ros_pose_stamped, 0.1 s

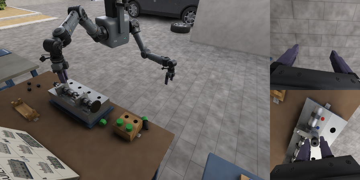R 386 -749 1034, 0 0 -100, -73 69 0, 30. L 615 183 667, 0 0 -100, 0 100 0, 94. Base. Camera 1196 -1005 1526, -53 59 -61, 74 67 1
right_pose: {position: {x: 0.3863, y: -0.7488, z: 1.0337}, orientation: {x: 0.395, y: -0.919, z: -0.001, w: 0.000}}
right_gripper: {position: 0.0297}
left_pose: {position: {x: 0.6147, y: 0.1833, z: 0.6666}, orientation: {x: 0.000, y: -1.000, z: 0.000, w: 0.000}}
left_gripper: {position: 0.0940}
base: {forward: 0.0000, left: 0.0000, turn_left: 0.000}

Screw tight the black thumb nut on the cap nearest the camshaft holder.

right_pose: {position: {x: 0.3862, y: -0.7495, z: 1.0335}, orientation: {x: 0.591, y: -0.807, z: -0.001, w: 0.000}}
left_pose: {position: {x: 0.6149, y: 0.1830, z: 0.6669}, orientation: {x: 0.000, y: -1.000, z: 0.000, w: 0.000}}
base: {forward: -0.0002, left: 0.0002, turn_left: 0.000}
